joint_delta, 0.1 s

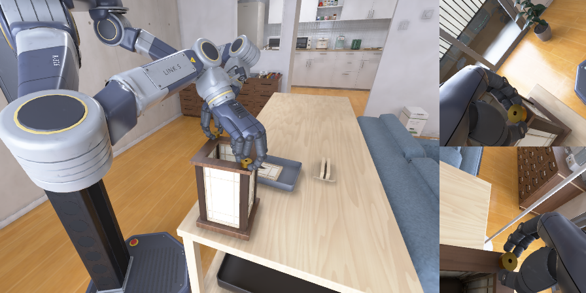R joints 59 66 -91 113 30 -103 94, 460 -290 250, 1 1 -100, 65 -76 0, 24, tips 15 27 125, 24 66 125, 6 65 125, -10 42 56, -22 42 51. L joints -7 64 -58 60 88 -95 -79, 405 -123 250, 0 -1 -100, 76 65 0, 23, tips 16 -28 124, 24 -65 126, 7 -66 126, -10 -42 56, -22 -42 51. Torso joints 708. Base. Camera 362 -698 512, 8 88 -47, 99 -11 -3

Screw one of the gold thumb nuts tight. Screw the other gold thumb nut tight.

R609537460540547698281507t500497499i500504500m500504500r500499501l500500501 L575444485643420610750508t500504500i500496499m500497499r500501501l500500501 B500500500
